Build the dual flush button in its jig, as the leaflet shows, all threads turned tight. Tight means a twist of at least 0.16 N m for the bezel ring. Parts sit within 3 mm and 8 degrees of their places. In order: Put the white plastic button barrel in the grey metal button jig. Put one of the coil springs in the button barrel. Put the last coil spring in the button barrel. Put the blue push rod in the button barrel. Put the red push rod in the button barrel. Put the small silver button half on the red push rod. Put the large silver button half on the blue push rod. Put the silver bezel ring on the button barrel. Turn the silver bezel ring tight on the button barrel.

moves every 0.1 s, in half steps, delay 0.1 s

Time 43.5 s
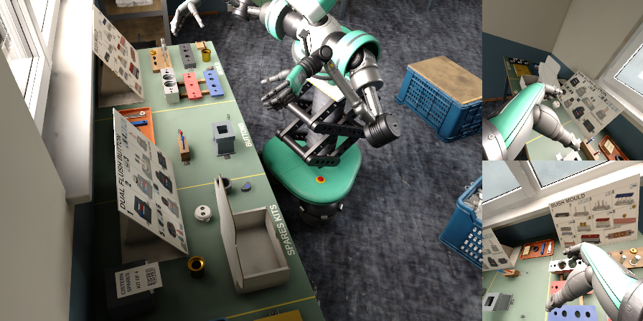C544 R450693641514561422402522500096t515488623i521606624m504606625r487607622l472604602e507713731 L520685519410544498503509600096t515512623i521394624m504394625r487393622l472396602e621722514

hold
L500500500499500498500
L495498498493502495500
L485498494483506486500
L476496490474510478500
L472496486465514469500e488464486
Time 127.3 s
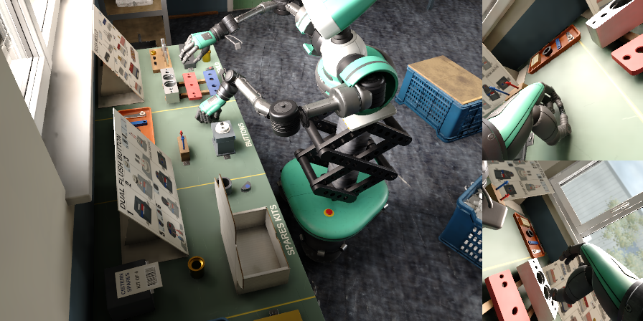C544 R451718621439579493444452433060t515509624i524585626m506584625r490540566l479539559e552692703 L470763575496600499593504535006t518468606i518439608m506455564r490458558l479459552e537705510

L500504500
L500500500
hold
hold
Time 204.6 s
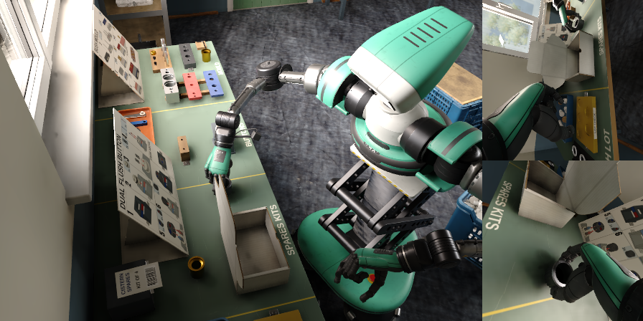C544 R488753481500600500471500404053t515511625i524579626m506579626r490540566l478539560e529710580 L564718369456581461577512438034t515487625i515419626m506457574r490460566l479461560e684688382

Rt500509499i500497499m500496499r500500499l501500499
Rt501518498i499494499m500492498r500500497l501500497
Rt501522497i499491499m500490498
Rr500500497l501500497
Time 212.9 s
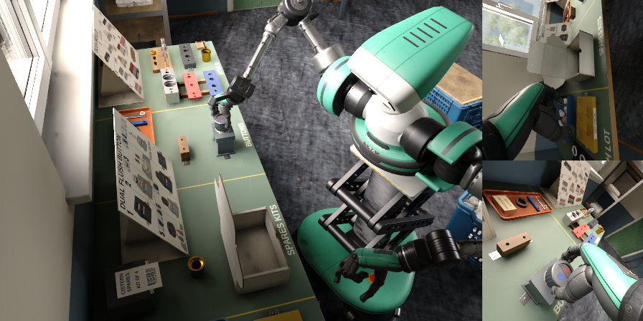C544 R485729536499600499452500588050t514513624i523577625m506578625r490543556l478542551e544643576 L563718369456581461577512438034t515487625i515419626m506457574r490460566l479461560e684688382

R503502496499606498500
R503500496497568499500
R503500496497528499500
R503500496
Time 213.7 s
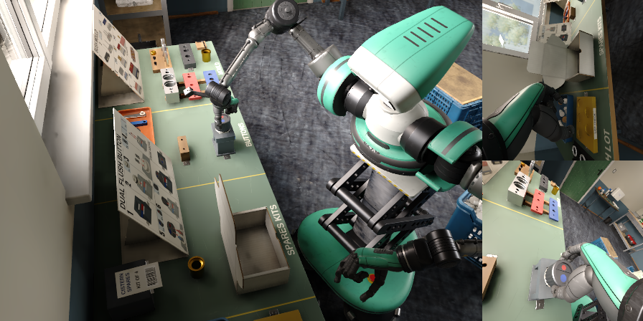C544 R485729537499600501520499598050t514514624i523579625m506580625r490543556l478542551e534644564 L564717369456581461577512438034t515487625i515419626m506457574r490460566l479461560e684688382

hold
R503500496496500497500t503515498i499491499m500490498
R502500495495498496500t501506500i500497500m500496500
R502500495496494497500t500499500i500501500m500501500
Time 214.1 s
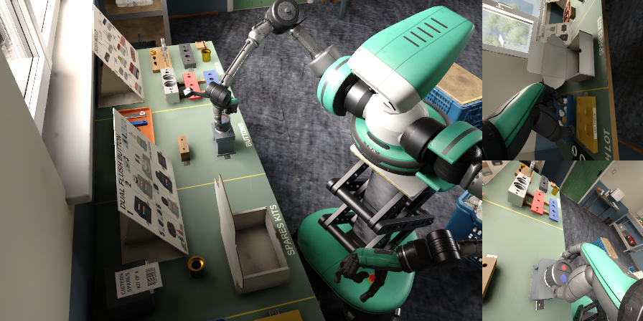C544 R485729537499600501520499598050t515514624i523579625m506580625r490543556l478542551e534644564 L564717369456581461577512438034t515487625i515419626m506457574r490460566l479461560e684688382

R503500496496484497500t499499500i500501500m500501500
R502500499497448499500t499498500i500501500m500501500
R501500502499410498500t500498500i500502500m500501500
R501498502500388500500t500494500i500505500m500504500r500500501l500500501
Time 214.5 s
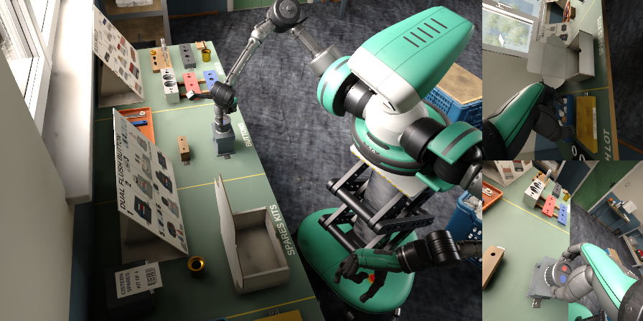C544 R485729536500600500496500600055t515512624i523581625m506582625r490543556l478542551e536644567 L563718369456581461577512438034t515487625i515419626m506457574r490460566l479461560e684688382

R504498503500384500500m500506500r500498504l501498503e564508581
R501500502500382500500m500504500r500499503l501497504
R501500502502382499500t500499500m500501500r500498506l500499504e585510574
R501500502503382501500r500499505l500500503
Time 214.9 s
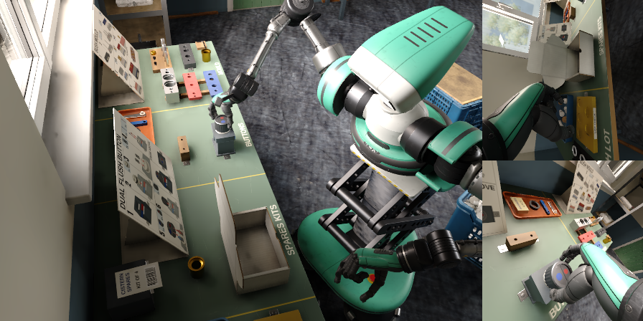C544 R486729536501600499424501565065t515507624i523586625m506587625r490541559l478540554e548646583 L564718369456581461577512438034t515487625i515419626m506457574r490460566l479461560e684688382

R501498502501386502500r500500504l500500503e590498546
R499498503500398500500r500500502
R500498504500412500500r500500502l501500502
R498498505500420500500r500500502
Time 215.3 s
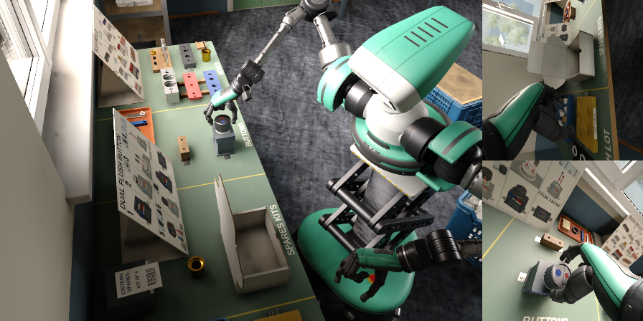C544 R486729536501600500400501494064t515507624i523586625m506587625r490540564l478540558e564647593 L564717369456581461577512438034t515487625i515419626m506457574r490460566l479461560e684688382

R498498505501424502500e521548537
R497500504501424502500r500500501l500499501e506586552
R499502503500422500500e493608552
R499502503501412497500e477606536
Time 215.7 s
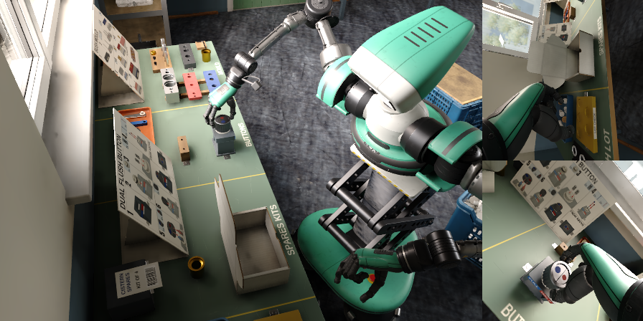C544 R486729536500600500418500443064t515507624i523586625m506587625r490540566l478539559e569656600 L564718369456581461577512438034t515487625i515419626m506457574r490460566l479461560e684688382

R500500500502404499500
R501502497500394500500
R501500497500386500500
R502500499500382500500
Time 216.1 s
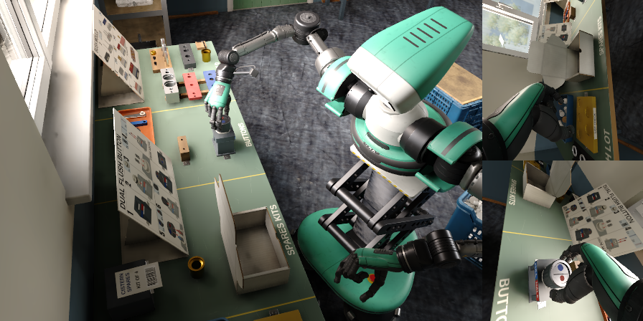C544 R486729536500600500483500402064t515507624i523586625m506587625r490540566l478539560e558677603 L564717369456581461577512438034t515487625i515419626m506457574r490460566l479461560e684688382

R500500500500382500500
R500500500500382500500
R502502499502382499500
R501500502502414499500
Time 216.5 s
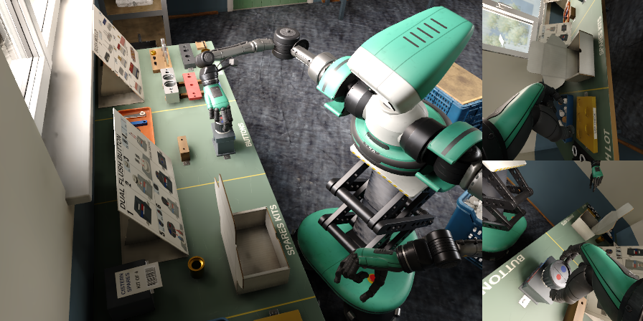C544 R486729536500600499552499415064t515507624i523586625m506587625r490540566l478539560e544686597 L564718369456581461577512438034t515487625i515419626m506457574r490460566l479461560e684688382

R501500502502460499500
hold
R501500502503500501500
hold
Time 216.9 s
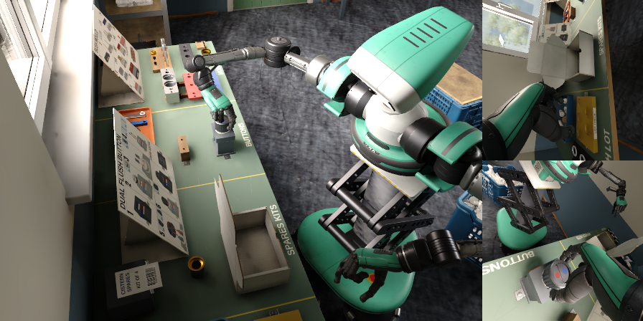C544 R486729536500600499574500433064t515507624i523586625m506587625r490540566l478539560e536691591 L564717369456581461577512438034t515487625i515419626m506457574r490460566l479461560e684688382

Rt500501500i500498500m500499500
R500500500500502500500t500505500i500495500m500495500
R501500502500504500500i500495500
R501500502500508500500t500505500i500495500m500495500
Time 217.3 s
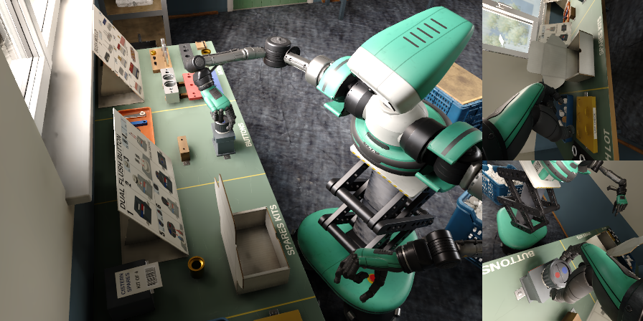C544 R486729536500600500573500432059t515509624i523583625m506584625r490540566l478539560e535691590 L563718369456581461577512438034t515487625i515419626m506457574r490460566l479461560e684688382

R501500502500514500500t500504500i500495500m500495500
R500500500500528500500t500504500i500495500m500495500
R500498500500544500500t500499500i500501500m500495500
R501498502500568500500t501501500i500499500m500499500
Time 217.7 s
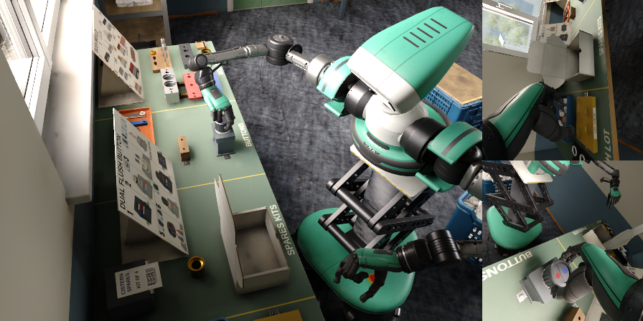C544 R486729536500600500563500422052t514512624i524579625m506579625r490540566l478539560e538690592 L563718369456581461577512438034t515487625i515419626m506457574r490460566l479461560e684688382

R499498503501592502500t501509499i500496500m500497499r500500499l501501499
R499498503501608502500t502517498i499492499m500494498r500500497l501501497e589448549
R499498503498612501500t502520498i499490499m500491498
R499496503498612501500r500500497l501500497
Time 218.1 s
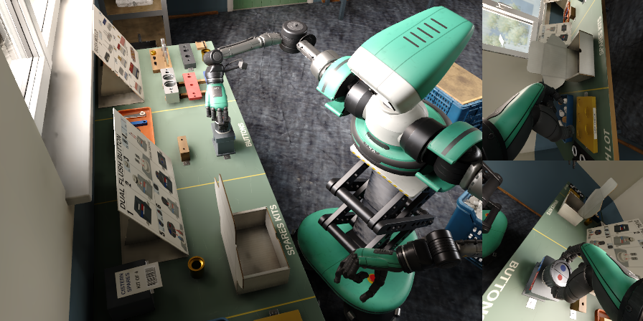C544 R486729536501600501494501400050t514514624i524579625m506579625r490540564l479540557e555679603 L564717369456581461577512438034t515487625i515419626m506457574r490460566l479461560e684688382

R499496503499610503500t502519497i499489499m500489498r500500497
R500496500499604503500l500500498
R500496500499592503500r500500497l500500498
R499496498499584503500
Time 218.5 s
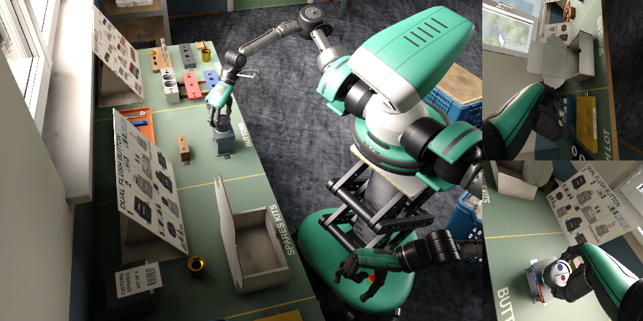C544 R486729536501600501435501424050t515514624i524579626m507578625r490540561l479540555e566669604 L564718369456581461577512438034t515487625i515419626m506457574r490460566l479461560e684688382

R501496497498580501500r500501497l500501498
R501496497498580501500e498430464
R501498497498584501500
R501498497500592500500t502521497m499491498r500501498l500501498
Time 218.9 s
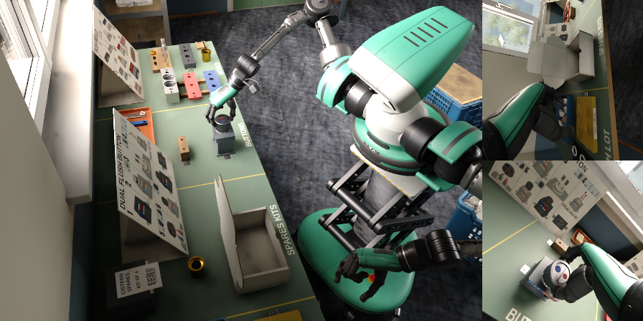C544 R486729536501600501402501478050t514513624i524578626m507577625r490541558l478541553e568652597 L564718369456581461577512438034t515487625i515419626m506457574r490460566l479461560e684688382

R499498498498602501500e439498477
R499498498498610501500
R499500498498612501500t503520497r499501499e402530468
R499500498500614500500e396534458
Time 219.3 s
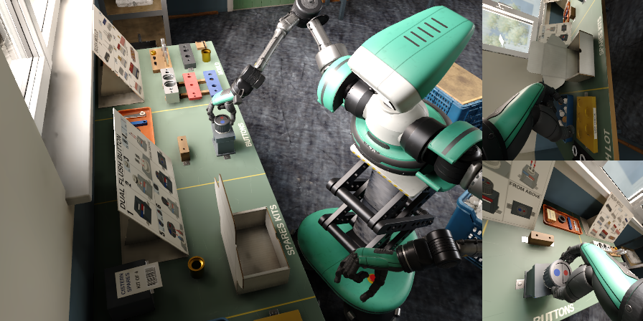C544 R486729536500600500409500540049t514513624i524578626m506577625r490542556l478541551e558652594 L564717369456581461577512438034t515487625i515419626m506457574r490460566l479461560e684688382

R502500499499614498500e408514442
R502500499499614498500
R501500497497612499500
R501500497497612499500e454468418
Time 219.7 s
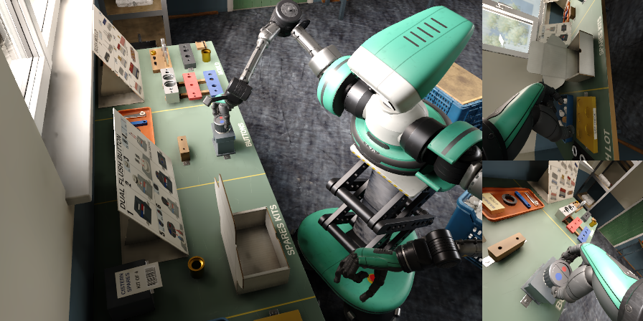C544 R486729537499600500473499596050t514513624i524578626m506578625r490542556l478542551e537654579 L563717369456581461577512438034t515487625i515419626m506457574r490460566l479461560e684688382

R501500497497604499500e469466424
R500498496497566499500
R500498496496526497500
hold
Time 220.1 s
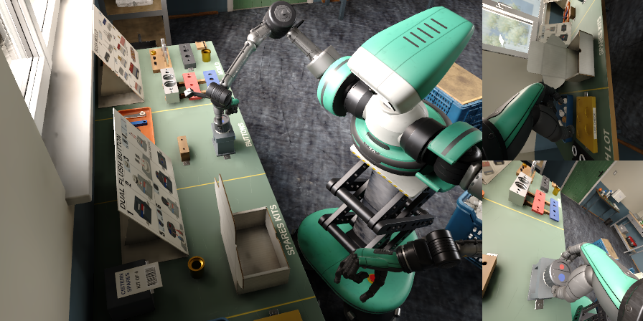C544 R486729536499600501520499598050t514515624i524580626m506579625r490542556l478542551e532650569 L563718369456581461577512438034t515487625i515419626m506457574r490460566l479461560e684688382

hold
R500500500500500500500
hold
hold
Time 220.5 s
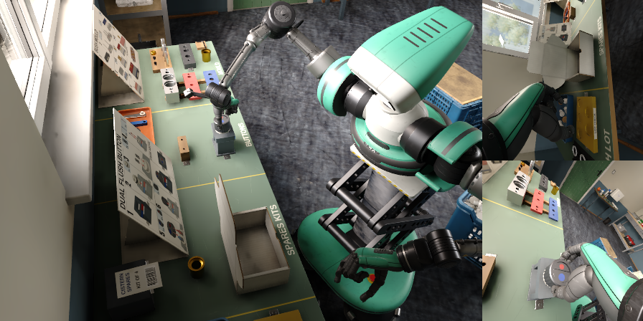C544 R486729537499600502520498598049t515515624i524580626m506579625r490542556l478542551e532650569 L564717369456581461577512438034t515487625i515419626m506457574r490460566l479461560e684688382

R499498498
Rt502514498i499490499m500491498
Rt501505500i500496500m500496500
R499498498495500498500t500499500i500501500m500501500
R499498498495496498500t500499500i500501500m500501500
R499498498496488500500t500498500i500501500m500501500
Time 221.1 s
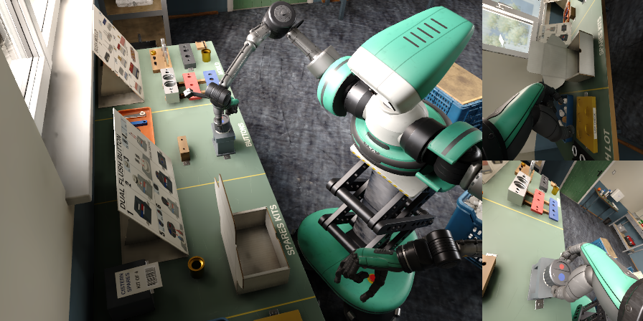C544 R486729536500600501519499598053t514514624i524582626m506581626r490542556l478542551e532650569 L564718369456581461577512438034t515487625i515419626m506457574r490460566l479461560e684688382

R500500500497452499500t500497500i500501500m500501500
R501500502499412498500t500494500i500504500m500504500r500500501l500500501
R502498503499388498500i500505500m501505500r500500503l500499504
R502498503500384500500m501505500r500499503l500499503e560526586
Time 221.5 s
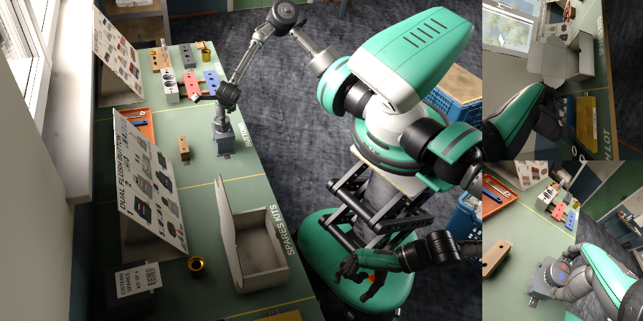C544 R485729536500600499468500595062t514509624i524586626m506586626r490542557l478541552e538652578 L563718369456581461577512438034t515487625i515419626m506457574r490460566l479461560e684688382

R501498502500384500500i500500499m501501500r500498507l501498505e574522582
R499498503502384499500t501499500l501500503e588502567
R499498503503382501500i500499500r500500504l500500503
R501498502501384502500r500500502l500500502
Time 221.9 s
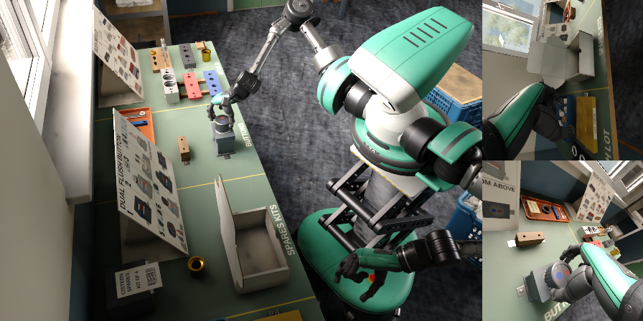C544 R485729536501600500409501540064t515507624i524586625m507587626r490540564l478540557e555653593 L563718369456581461577512438034t515487625i515419626m506457574r490460566l479461560e684688382

R502498503500394500500r500500502
R500498504500406500500
R498498505500414500500l501500501
R497498506500420500500
